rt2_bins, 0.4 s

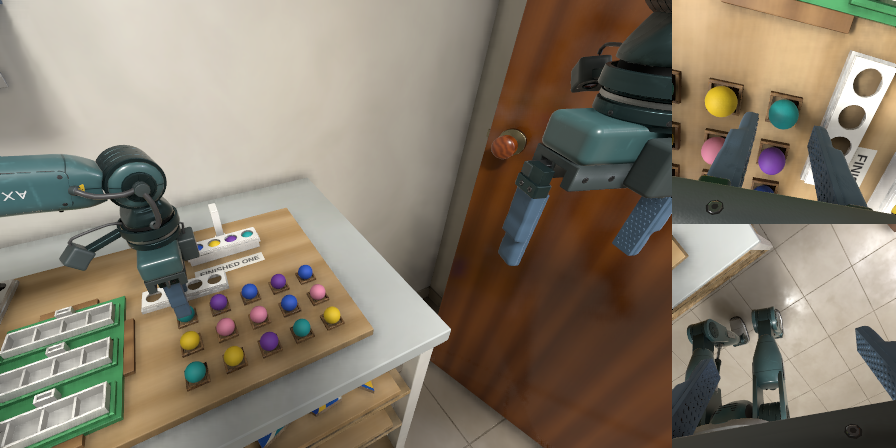R 323 -258 256, 0 0 -100, 0 -100 0, 110. L 481 188 65, 1 0 -100, 94 35 1, 41. Base. Camera 116 -10 448, 81 -10 -58, -12 -99 0

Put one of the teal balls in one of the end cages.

0 128 128 128 128 128 128 0 127 129 120 128 128 128 159 128 128 128
